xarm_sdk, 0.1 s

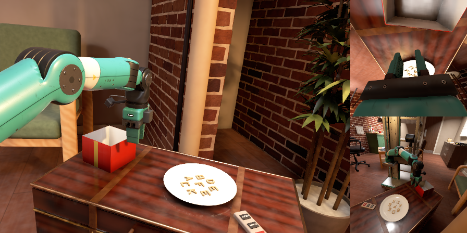R 642 382 599, 0 0 -100, 52 86 0, 30. Camera 503 -353 925, 32 89 -32, 95 -31 9
arm.set_servo_cartesian([641.6, 381.5, 599.5, 180.0, 0.1, 149.0])
arm.set_gripper_position(271)

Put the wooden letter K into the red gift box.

arm.set_servo_cartesian([681.9, 343.8, 599.4, 180.0, 0.1, 155.9])
